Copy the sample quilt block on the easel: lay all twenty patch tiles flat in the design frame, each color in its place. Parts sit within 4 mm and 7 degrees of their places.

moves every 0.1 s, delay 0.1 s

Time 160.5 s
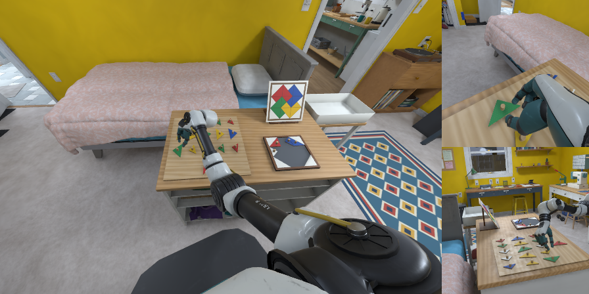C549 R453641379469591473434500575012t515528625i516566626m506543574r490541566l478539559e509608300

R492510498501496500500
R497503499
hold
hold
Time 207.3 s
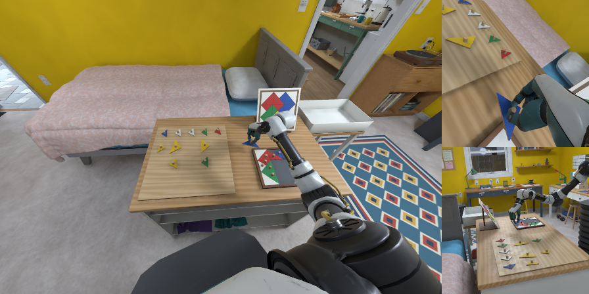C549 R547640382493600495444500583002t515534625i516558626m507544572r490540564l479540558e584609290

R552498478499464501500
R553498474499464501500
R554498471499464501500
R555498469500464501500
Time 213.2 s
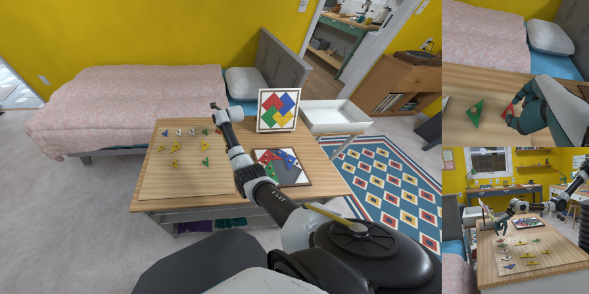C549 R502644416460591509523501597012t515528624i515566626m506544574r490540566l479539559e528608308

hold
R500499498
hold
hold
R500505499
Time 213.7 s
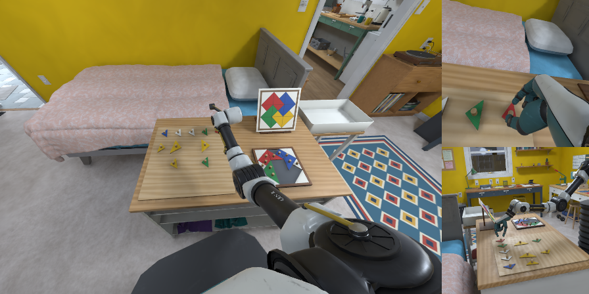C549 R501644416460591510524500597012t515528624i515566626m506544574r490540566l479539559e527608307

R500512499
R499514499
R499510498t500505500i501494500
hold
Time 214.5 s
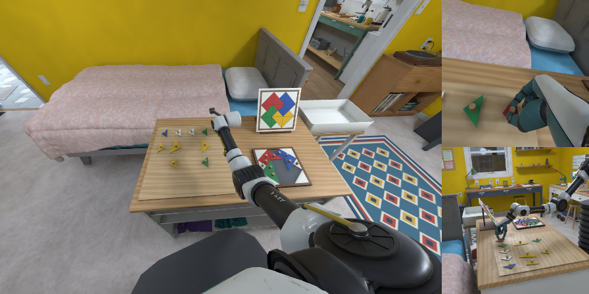C549 R501650416460591510524500597003t515534625i516559626m506544574r490540566l479539559e527608307

Rt500502499i501496498m500499499r500500499
Rm500499498r500501498l500501499
R500497499
R500491499i500498499m500500498r500501498l500501498
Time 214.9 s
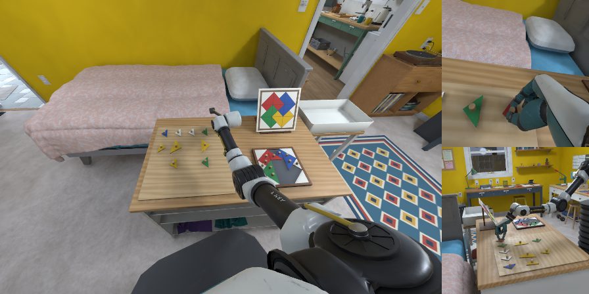C549 R501650416460591510524500597002t515534625i516557626m506543573r490540565l479539559e527608307

R500483498
R505478495500497500500
R512478490500494500500
R525481483500488500500
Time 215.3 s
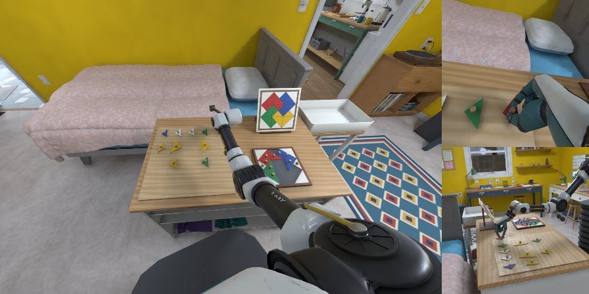C549 R502645415460591509523500597002t515533624i516557625m506544572r490541563l478540557e528608307

R536485475500482500500
R547490468499476500500
R554495463499473500500
R557497460500471501500
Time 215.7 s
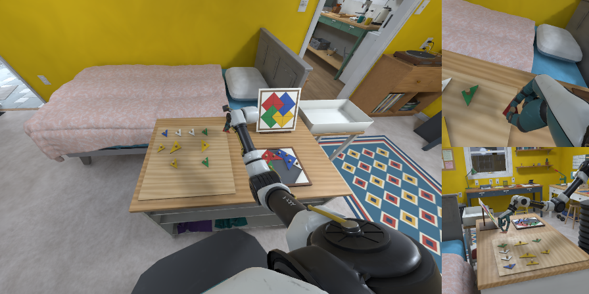C549 R515640406460592500501500600002t515533624i516557625m506544572r490541563l479540557e544613303

R557498459500470501500
R557497459499470501500
R557497459499470501500
R558497459499470501500
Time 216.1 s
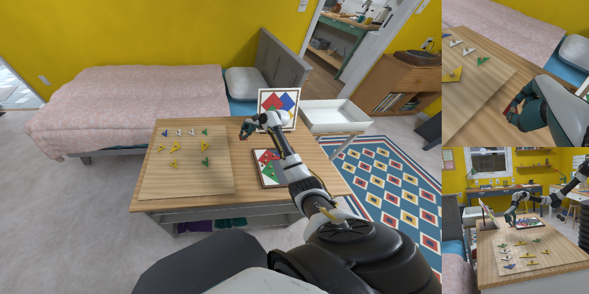C549 R537640390463592485462500592002t515533624i516557625m506544572r490541563l479540557e575609297

R558498459500471501500
R558497459500471501500
R557498460500472500500
R549498465500475500500
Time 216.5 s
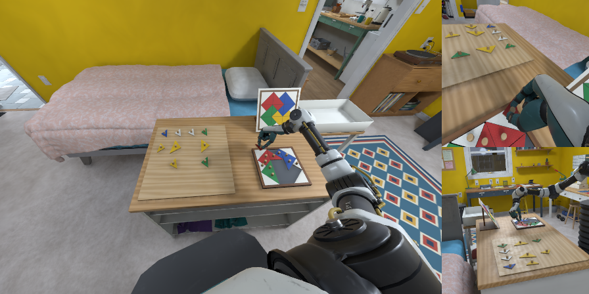C549 R560640373472592471429500570002t515533624i516557625m506544572r490541563l479540557e596595292

R540501471499479501500
R528507479499485501500
R517512486499491500500
R507510492
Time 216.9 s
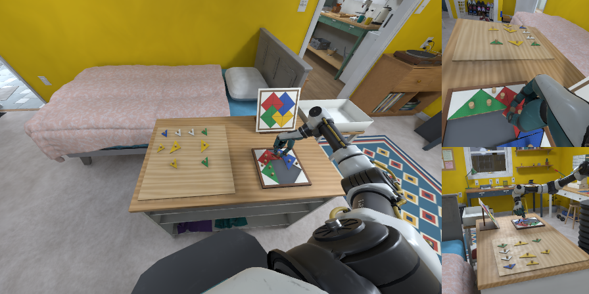C549 R577641362481591464411499546002t515533624i516557625m506544572r490541563l479540557e601589292

R502503497
hold
R499498499500499500500
hold
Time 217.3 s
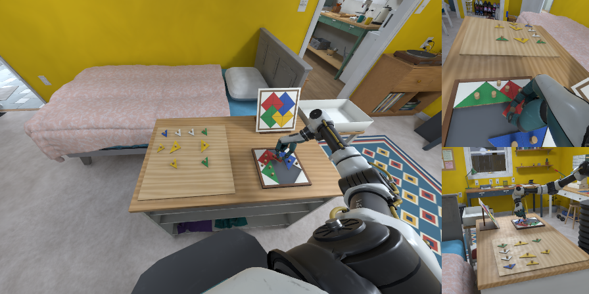C549 R579644360482591463410500543002t515533624i516557625m506544572r490541563l479540557e600590292

hold
hold
R499504499499500499500
R499509499498500498500
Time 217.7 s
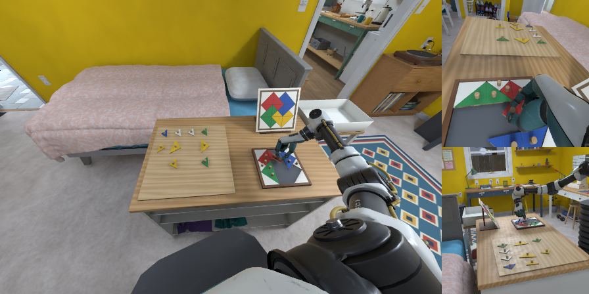C549 R579644360483591463409500542002t515533624i516557625m506544572r490541563l479540557e599590292

R498510499
R499506499
R499504498
R500503498
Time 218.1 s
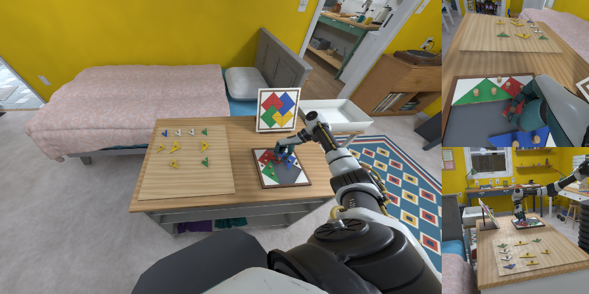C549 R579648360484591461409502542002t515533624i516557625m506544572r490541563l479540557e596593294

R499503499
R499502501i500499500
Rt500501500
Rt500499500i500501500
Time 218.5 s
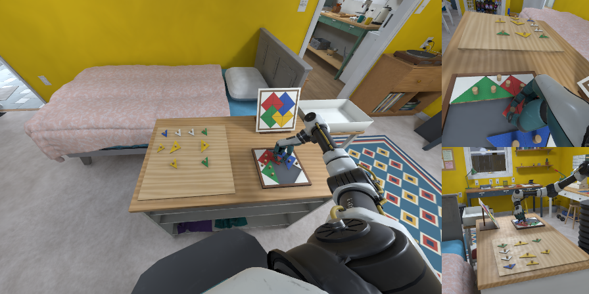C549 R579650361484591461409502542002t515534624i516558626m506544572r490541563l479540557e595594295

Rt500496500i500503500
Rt500496500i499504500
hold
Rt500499500i499503500m500500501r500500501l500500501
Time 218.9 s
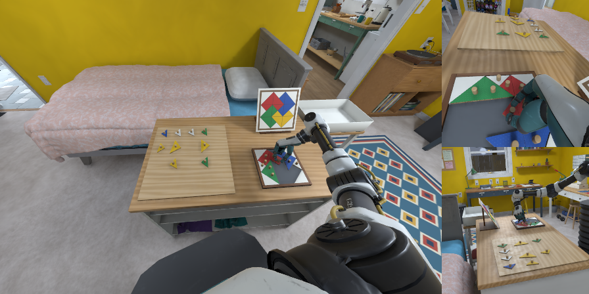C549 R579650361484591461409502542007t515530625i516560626m506544572r490541563l479540557e594594295

Rt500501500m500500502r500500502
R499497499i500502500
R499489499l500500501
R498480499t500498500i500504500m500500501
R494474501501502499500
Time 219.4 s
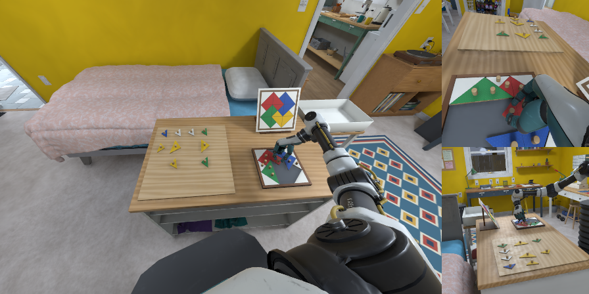C549 R579648361484591461409502542008t515530625i516562625m506544574r490541565l478540558e595594295

R487477505501504499500r500499501l501499501
R475483512502508499500
R464491520504512499500
R452496526505517498500
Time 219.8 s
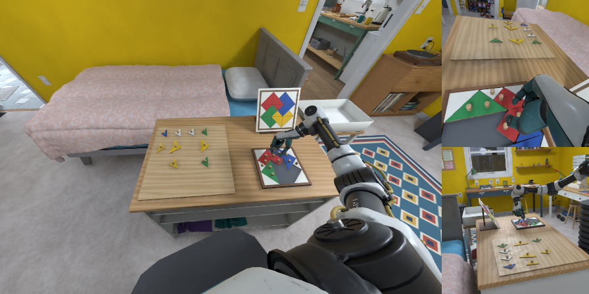C549 R572641365483592464413503549012t515528625i515565625m506544575r490540566l479539560e598591293

R444498531505520497500
R440495533505521496500
R439492534506521496500
R440490533506520496500
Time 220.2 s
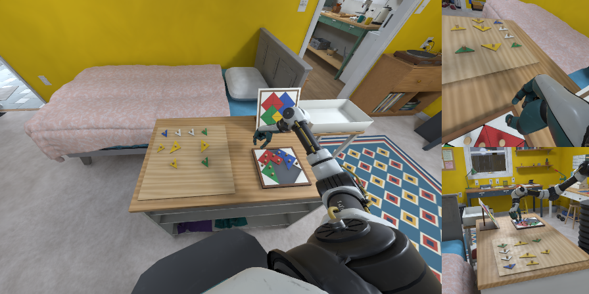C549 R551640378479594475429503570012t515528625i515565625m506544575r490540566l479539560e589600295

R440489533505521496500
R440488533504521495500
R439488533504521494500
R439488533504520494500
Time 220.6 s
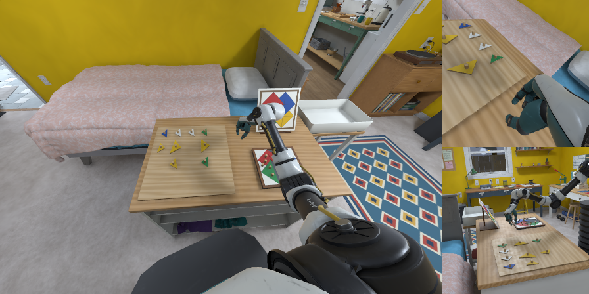C549 R527636392479597487452501588012t515528625i515565625m506544575r490540566l479539560e565611301

R439488533503521494500
R439488533503521493500
R441488532503520493500
R447489528502517494500
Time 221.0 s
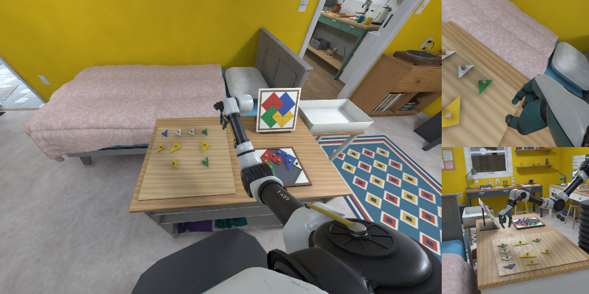C549 R505632406484599495478501598012t515528625i515566625m506544575r490540566l479539560e534608308

R456491523502514495500
R471494514501510496500
R483496507501506497500
R493497502
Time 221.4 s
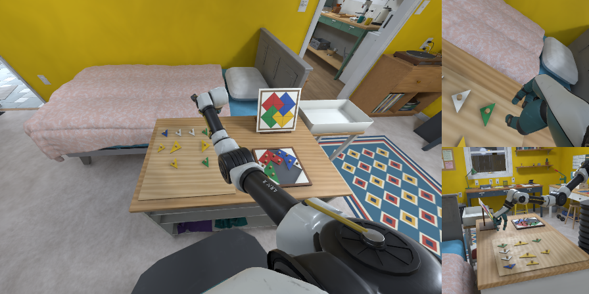C549 R490629415489599499496501600012t515528625i515566625m506544575r490540566l479539560e515595314

hold
hold
hold
B501502505
B503509519
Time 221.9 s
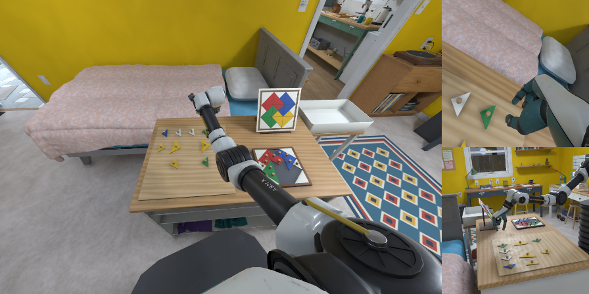C549 R489629416489599500497500600012t515528625i515566625m506544575r490540566l479539560e513593314

B504516533
B505519538
B504515529
hold
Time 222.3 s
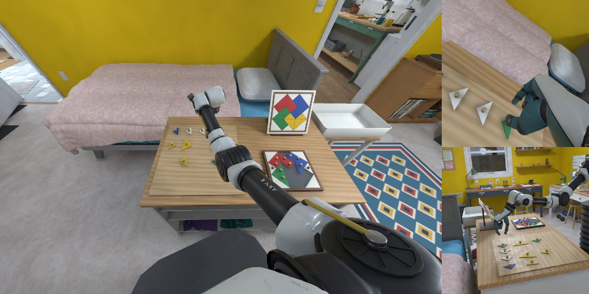C549 R488629416489599500497500600012t515528625i515566625m506544575r490540566l479539560e512593314

hold
hold
hold
hold
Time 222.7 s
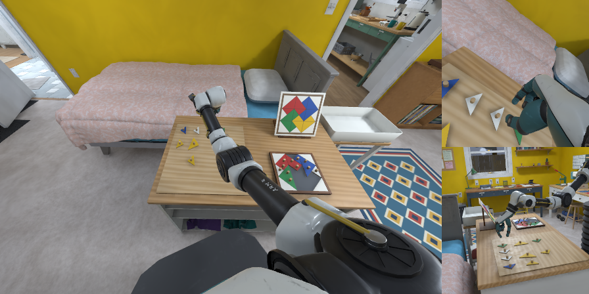C549 R489629416490599500497500600012t515528625i515566625m506544575r490540566l479539560e513593314

hold
hold
hold
hold
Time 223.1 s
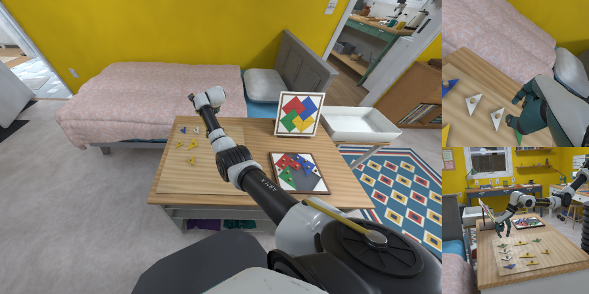C549 R489629416490599500497500600012t515528625i515566625m506544575r490540566l479539560e513593314

hold
hold
R499500498
R499507498e500508501
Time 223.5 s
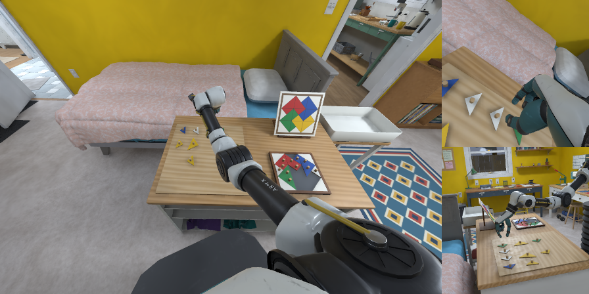C549 R489629416490599500497500600012t515528625i515566625m506544575r490540566l479539560e513593314

R500517498e500519502
R500526498e500528502
R500525500e500528503
R499519500500500500500e499527503
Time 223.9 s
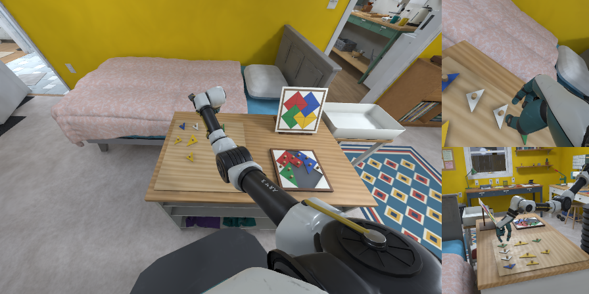C550 R490632414490599499497500600012t515528625i515566625m506544575r490540566l479539560e514593312

R500510499e499527504
R499500498e499517503
hold
R499493499501500500500
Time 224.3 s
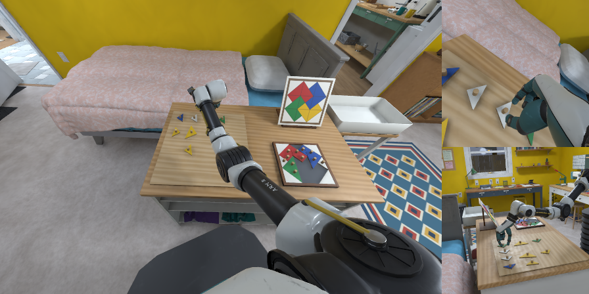C552 R491628410490599499497501600012t515528625i515566625m506544575r490540566l479539560e515596309

hold
hold
R500501499
R499502499
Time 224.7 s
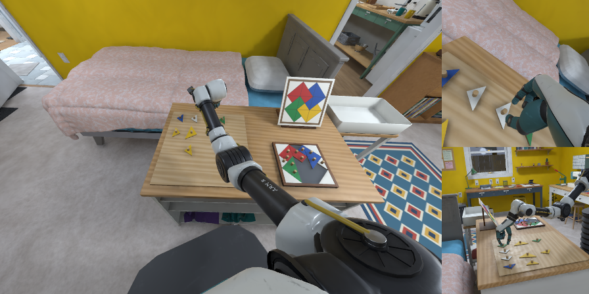C552 R491628411490599500497500600012t515528625i515566625m506544575r490540566l479539560e515596310

R498504500
R497506500
R497507500
R498511499
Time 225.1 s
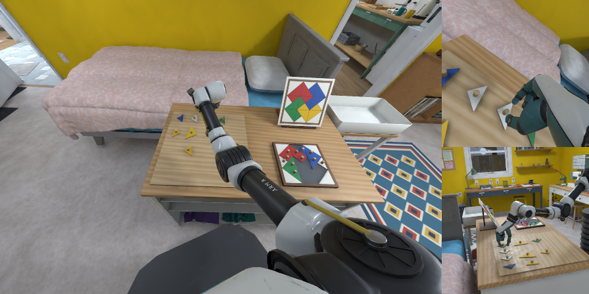C552 R491630411490599500497500600012t515528625i515566625m506544575r490540566l479539560e515595310

R499514499
R500513499
R500509499500501500500t500506500i500495500
R500504498
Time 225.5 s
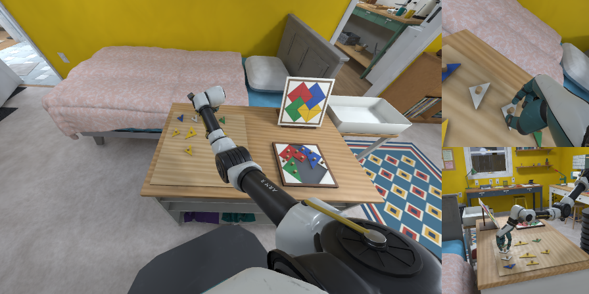C552 R490635411490599500497500600012t515528625i515565625m506544575r490540566l479539560e515596309

R500501498t500506500i500495500
Rt500506500i500495500
Rt500505500i500495500
hold
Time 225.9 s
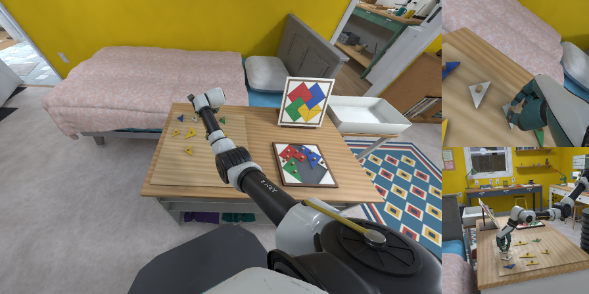C552 R490637411490599500498500600002t515535625i516560626m506544574r490540566l479539560e515596309

R500497499t500503499i500497499m500500499r500500499l500500499
R500491499m500500498r500501498
R501484498500499500500m500500497l500500498
R505478496500497500500r500501498
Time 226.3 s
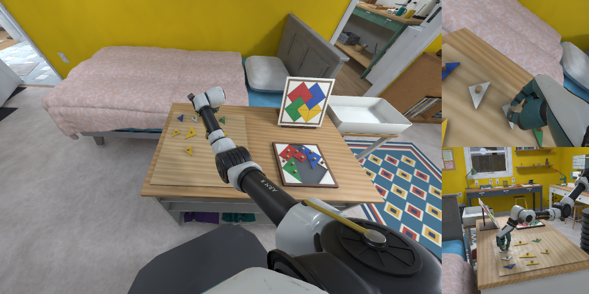C552 R490635411490599499498500600001t515535625i516559626m506544573r490540565l479539559e515596309

R513478493500495500500
R526480488500490500500
R539485483500486500500
R552490478500481500500
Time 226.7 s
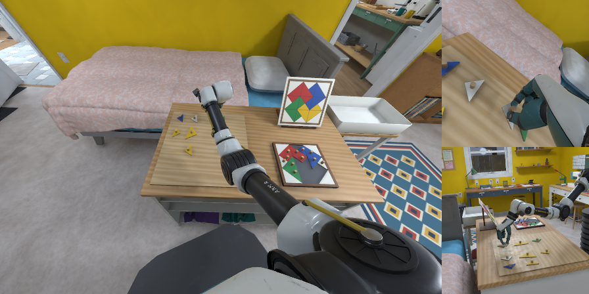C552 R498627408490599499488500599001t515535625i516559626m506544572r490541564l479539558e519599309

R559495475500478500500
R564498473499476500500
R564499473499476500500
R565498472499476500500
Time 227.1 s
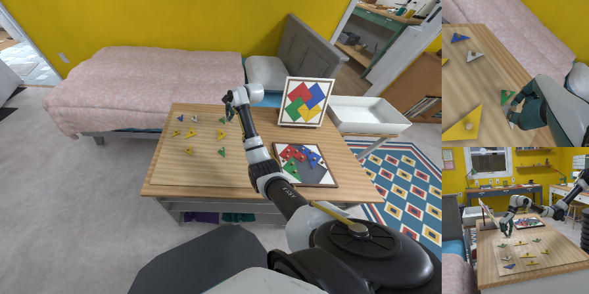C552 R521626398491600496460500591001t515535625i516559626m506544572r490541564l479539558e542607306

R564498472499476501500
R564498472499476501500
R564498473500476501500
R564497473500476501500
